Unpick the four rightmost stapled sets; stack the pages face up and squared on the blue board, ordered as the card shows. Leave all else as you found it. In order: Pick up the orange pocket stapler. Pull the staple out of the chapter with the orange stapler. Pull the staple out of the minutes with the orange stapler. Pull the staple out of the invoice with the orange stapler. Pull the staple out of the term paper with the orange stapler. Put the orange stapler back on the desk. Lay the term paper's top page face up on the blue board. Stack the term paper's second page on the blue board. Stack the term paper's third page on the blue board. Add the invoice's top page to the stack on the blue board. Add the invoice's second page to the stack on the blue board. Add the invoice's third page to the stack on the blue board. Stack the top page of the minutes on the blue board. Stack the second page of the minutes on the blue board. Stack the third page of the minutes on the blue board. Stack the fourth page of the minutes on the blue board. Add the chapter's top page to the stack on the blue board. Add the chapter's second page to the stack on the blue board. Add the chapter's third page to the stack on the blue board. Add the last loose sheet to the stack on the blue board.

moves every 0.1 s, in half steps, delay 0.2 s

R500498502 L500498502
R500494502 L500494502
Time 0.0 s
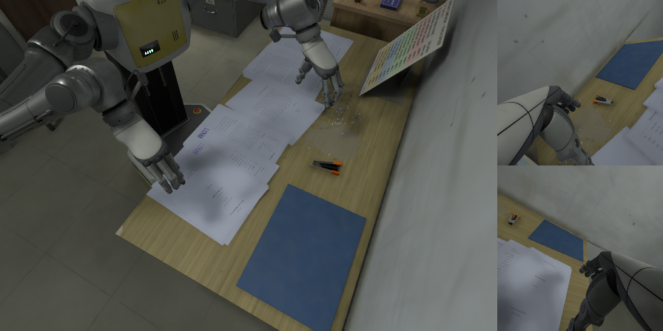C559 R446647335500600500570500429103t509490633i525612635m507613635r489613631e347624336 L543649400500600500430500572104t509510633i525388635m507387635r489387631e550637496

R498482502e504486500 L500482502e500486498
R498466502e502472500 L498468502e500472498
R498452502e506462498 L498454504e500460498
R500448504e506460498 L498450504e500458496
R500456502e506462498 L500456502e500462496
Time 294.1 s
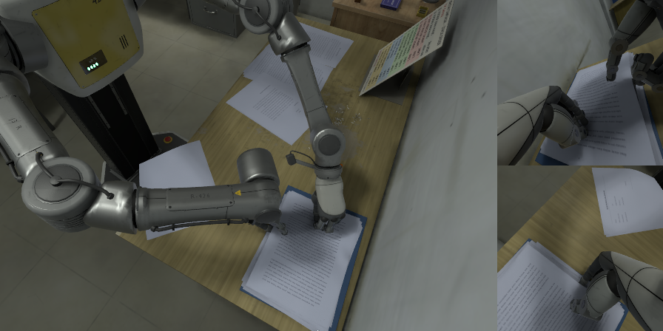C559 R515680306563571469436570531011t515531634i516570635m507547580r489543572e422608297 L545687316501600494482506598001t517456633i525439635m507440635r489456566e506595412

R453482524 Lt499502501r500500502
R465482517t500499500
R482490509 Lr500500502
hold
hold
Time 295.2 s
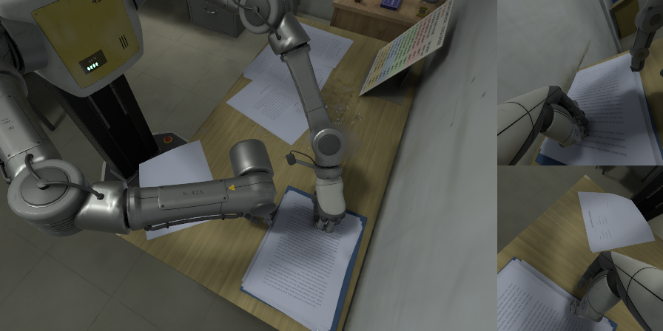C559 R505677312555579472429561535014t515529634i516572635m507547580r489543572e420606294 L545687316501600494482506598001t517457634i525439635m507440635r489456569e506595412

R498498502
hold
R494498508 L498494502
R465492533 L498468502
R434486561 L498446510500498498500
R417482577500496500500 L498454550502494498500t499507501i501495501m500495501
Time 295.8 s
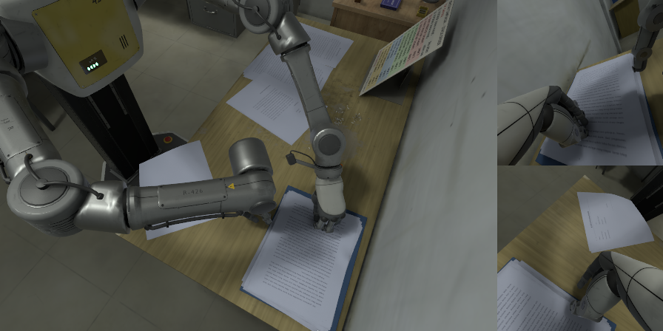C559 R504677313555579472429562535014t515529634i516572635m507547580r489543572e419606294 L545686316501600494482506598002t517457634i525439635m507440635r489457570e506595412

R419484575 L498480592502488500500t497516501i501486501m500485501r500500501
R450490550502496500500 L498496612500484502500t497521500i500481500m500479500
R483496521 L500500614502484502500t497516499i499485499
L498502612502486504500
R498500500 L496500612502486502500
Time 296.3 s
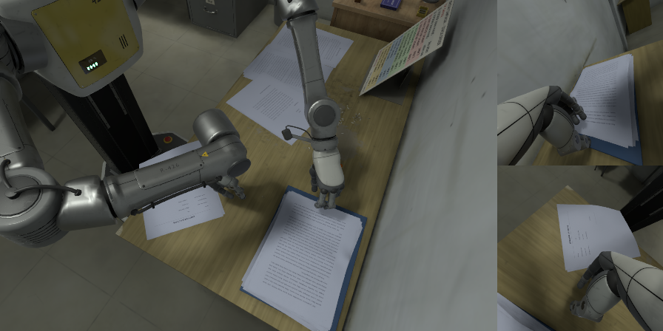C559 R488674328557578474429563533014t515529634i516572635m507547580r489543572e413604289 L544679334502600494473506596038t514476635i526422636m507422636r489457571e513581427

L496500614502484502500m500499500
L496500614504484502500
L498502614504484502500e505480578
L498502612504486502500
L498500612504486502500
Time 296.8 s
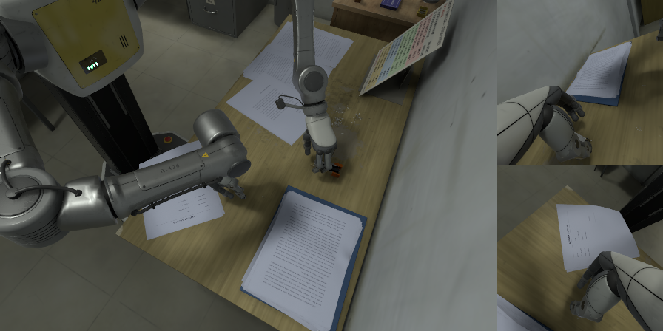C559 R488674329556579474429562533014t515529634i516572635m507547580r489543572e413604289 L544679363502600496460504591048t513481634i525417635m507417635r489457571e519575453

L498500614504484502500
L498500612502484502500
L498500612502486502500
L498500610502486502500
L496502608504484504500e477504589
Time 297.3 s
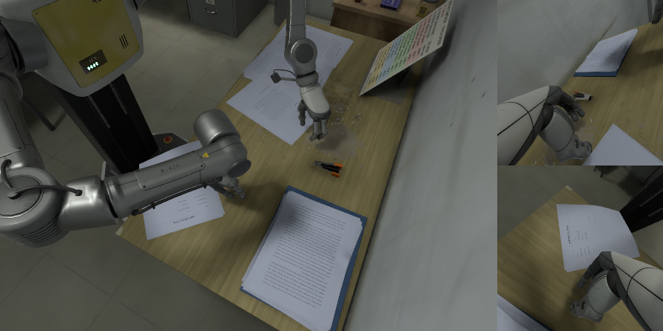C559 R488674329556579474429562533014t515529634i516572635m507547580r489543572e413604289 L544679392502600498447503585048t513481634i525417635m507417635r489457571e518572478

L496510598504486502500e477518583
L497516582502490502500e479526571
L498512546502494500500e488520541
L499504516e498508508
hold
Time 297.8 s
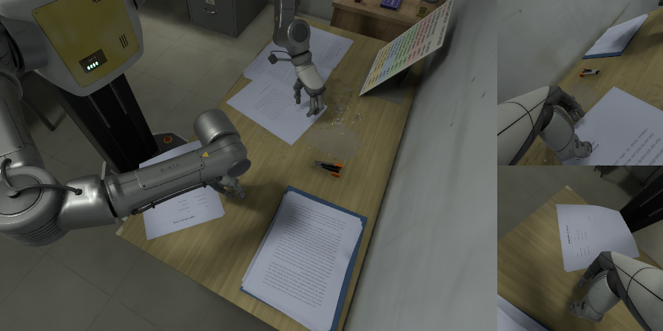C559 R488674329556579474429562533014t515529634i516572635m507547580r489543572e413604289 L544682417500600499438501578048t513481634i525417635m507417635r489457571e511574502

L498498496500500500500
hold
R492498506 L498500500
R467496533500490498500 L500516498500504500500
R440498562502478494500e486496491 L500530496500506500500
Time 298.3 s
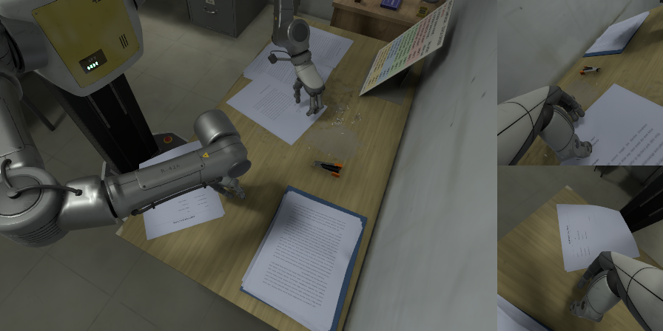C559 R488674329556579474429562533014t515529634i516572635m507547580r489543572e413604289 L544682418500600500437500578048t513481634i525417635m507417635r489457571e511575503

R435500571502468490500 L500532498
R441504566502464490500t500499500 L498522498
R448506560504462492500 L498514500
R452506556504462492500i500501500 L494506498
R454508554504462492500 L476506495500496500500
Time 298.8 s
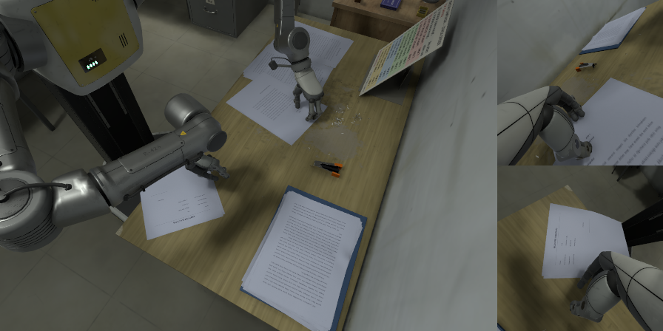C559 R475674344566574489427567516015t515529634i516572635m507547580r489543572e409603287 L544688417500600500440500580048t513481634i525418635m507417635r489457571e512581502

R456508554504460490500 L456506490500492500500i501499500
R458506552504462490500 L443506486502490500500
R456506552504462490500t500499500 L441504484502490502500
R456506554504462492500 L441504484500488502500e507510484
R458506554502462492500e504506502 L441506486500488500500e507512480
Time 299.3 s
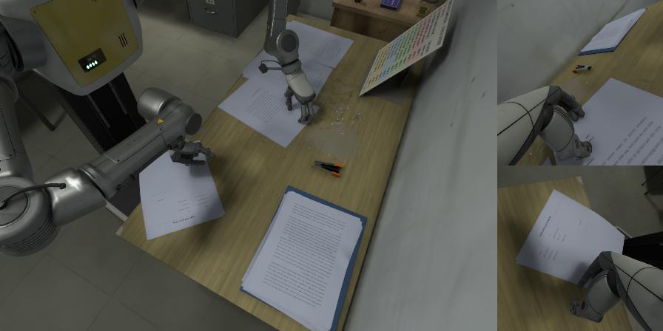C559 R464676360572568515432573494015t515528634i517573635m507547580r489543572e407606286 L536689415501600500435501576048t513481634i525417635m507417635r489457571e513582503

R458504554502462490500e506506504 L441504486502490500500i501499501e511508476
R458504554504462490500i500501500e504508504 L441504484502490502500m500500501
R458506554504462490500 L441506484500490502500
R458506554504462490500t500499500i500501500 L439506486500488502500t500501500
R458508556502462490500 L441506486502488502500
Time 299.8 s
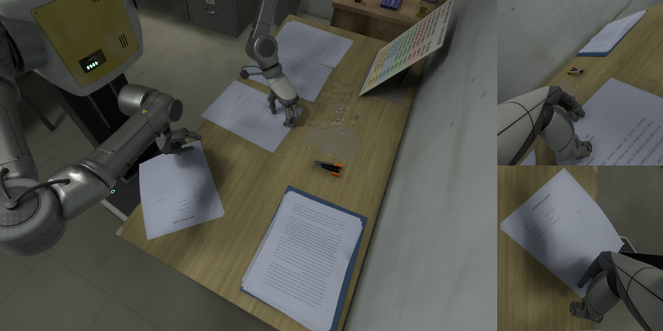C559 R453677375568561541445579474016t515528634i517573635m507547580r489543572e408609287 L522688411501600499428501569048t513481634i526417636m507417635r489457571e514584499

R456508558502462490500i500501500 L445506486502490502500
R456506558504462492500 L462506491
R458506556504466492500e523514519
R473502535502478494500 Lt500502500
R488500512 Li500499499
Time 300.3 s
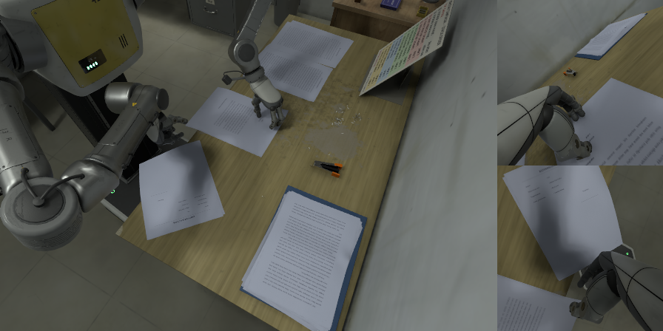C559 R442679391555554563464584460018t515527634i517575635m507547580r489543572e412614290 L511688407501600499423501564048t513481634i526417636m507417636r489457571e517589493

hold
hold
hold
Lt500501501i500500501
R500518502
R504550502
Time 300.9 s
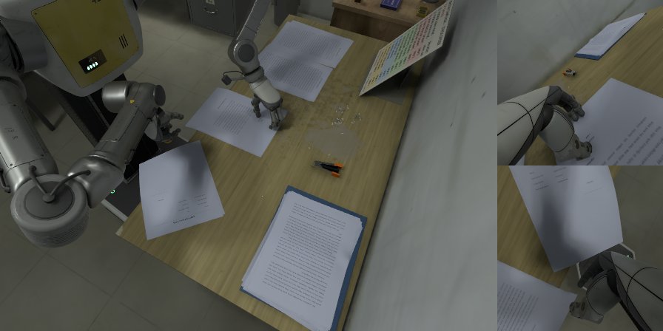C559 R440680394552553567468585458018t515527634i517575635m507547580r489543572e414615292 L511689407501600499423501564049t513482634i526416635m507417635r489457571e517589493

R508564512500498500500 Li500501500
R515552529
R520530543
R522512549e542522544
R520500543t500502500i499498500e540508538 Lt500502500
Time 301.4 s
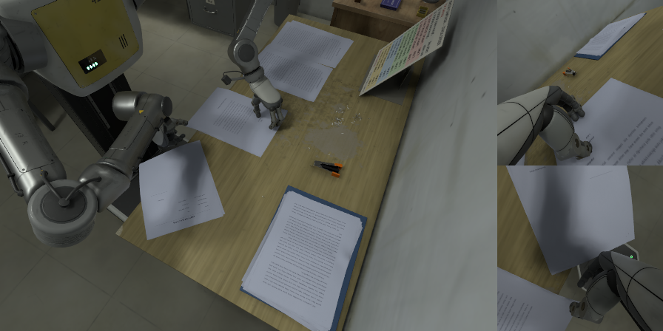C559 R442690397551553568468585458018t515527634i517575635m507547580r489543572e414624295 L511688407500600499423501564048t513481635i526417636m507417635r489457571e517589493

R515492531t500503500i500498500
R509488518t501507499i501494499m500500498r500501498
R502484508t500502500i500499500m499500500r500501500
R500480502502500498500t500503500i499497500
R498480500504500496500i499498501r500499501 Lt500501500m500499500
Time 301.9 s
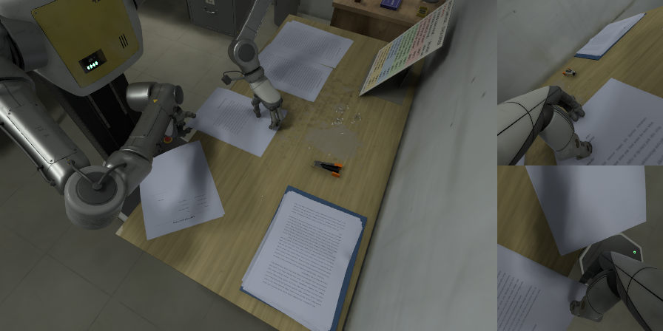C559 R447691406551553568468585457013t515530634i517572635m507547579r489543571e423627304 L511688407500600499423501564048t513481634i526417636m507417635r489457571e517589493

R498482500506500496500t501503500i500497500m500500501
R498482500508500496500t500503500i500495500 Lt500502499
R500482500508500494500t500503500i500495500
R498484502506500494500t500503500i500495500 Li499501499
R498486502506500496500t501503500i501495500 Lt500501500
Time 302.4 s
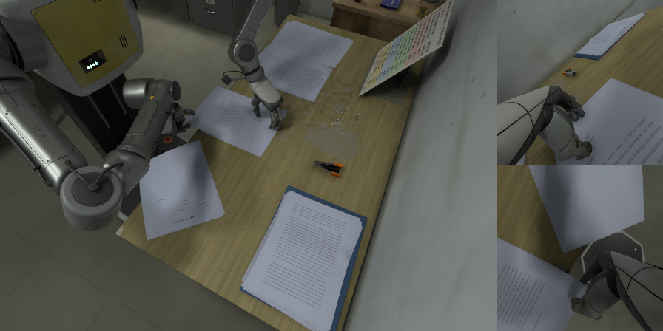C559 R447686407552549569470587461007t516534634i517568635m507547580r489543572e422626302 L511689407500600499423501564048t513481634i526417636m507417635r489457571e517589493

R498488500t501503500i501495500
R496492498504500498500t501503500i501495500 L494504502t500495500i500503500m500502500r500500499
R490496496t500503501i500495500 L490504500t501490499i500505500m500505499r500500497
R482498491t500503501i500495500 L482504491t501487499i500506500m500506499e507502476
R473498479t501504500i501494499 L473504479t500489499i500506500r500500497
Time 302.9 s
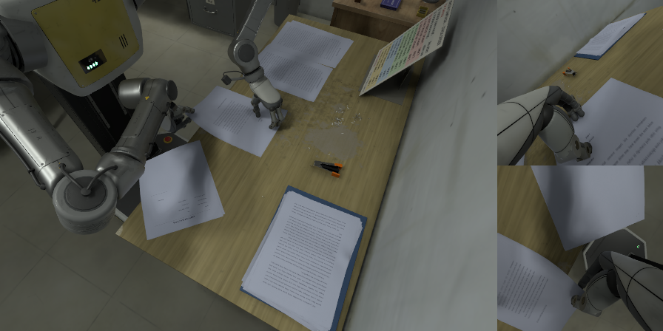C559 R447683407554545571473590464000t517539634i518560636m507547580r489543572e420626300 L511689407500600499423501564049t513482633i525417635m507417635r489457571e517589493

R469498463500502500500t501506500i501494499 L466504461t500497500i500503500m500501500r500500497
R464500451500504500500t501507499e452484458 L462504443502504500500t499504501i500500501m500499502r500500497
R462500443500506500500t500504499i500497499e442478452 L461506427502506500500r500499499
R462500437500508500500t501510497i501491497m500500499r500501499e432476449 L461506419502506500500m500500501r500499502
R462500437500508500500t502515495i503485495m500500496r500500497 L459506422500508500500i500501500r500500503
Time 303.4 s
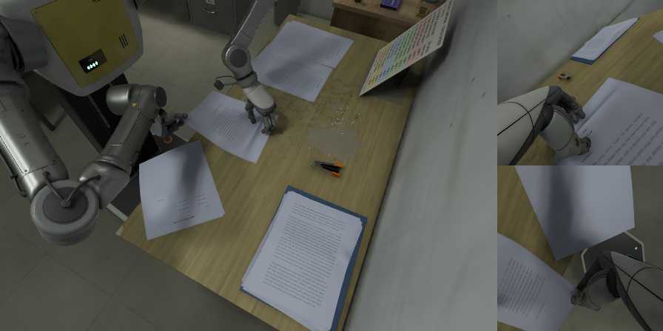C559 R441683400555544571473590465000t517541636i518557636m506547580r489543572e412624294 L504689400500600499424501565037t514475633i525422635m507422635r489457566e519591483

R464500441500506500500t502519493i503483493r500500497 L461506425500508500500t500499500r500500503e507514414
R474498459498504502500t502517494i502485494m500500498 L470506445e503508430
R487500480494502504500t501508496i496495497m500500501r500500501 L485506473e501508464
R498502498488500508500t501505498i494500499m500500503r500500502 L496506494500502500500r500500501e502506490
R502502504483500515500t500499500i498505500m500500503r500500503
